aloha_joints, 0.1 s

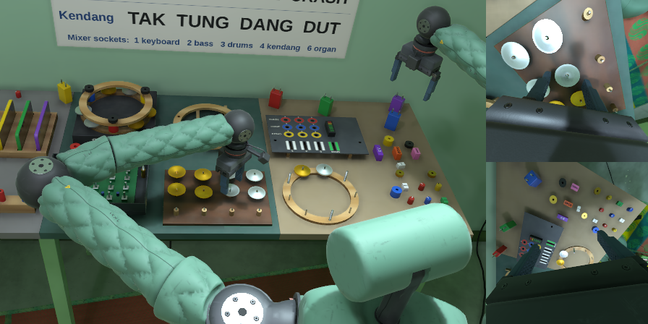R joints 109 30 -93 73 -77 100 -94, 922 -172 281, 0 0 -100, -68 -73 0, 110. L joints 97 64 -95 122 93 -89 -61, 647 309 53, 0 -1 -100, -87 49 0, 60. Torso joints 517. Base. Camera -487 271 1166, 74 1 -67, 10 -99 10
[1.693, 1.112, -1.656, 2.122, 1.627, -1.557, -1.072, 0.55, 1.901, 0.526, -1.627, 1.267, -1.337, 1.752, -1.637, 1.00, 0.517, 0.000, 0.000, 0.000]

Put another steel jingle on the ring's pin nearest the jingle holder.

[1.686, 1.114, -1.658, 2.124, 1.620, -1.551, -1.071, 0.55, 1.901, 0.526, -1.627, 1.266, -1.337, 1.753, -1.637, 1.00, 0.517, 0.000, 0.000, 0.000]
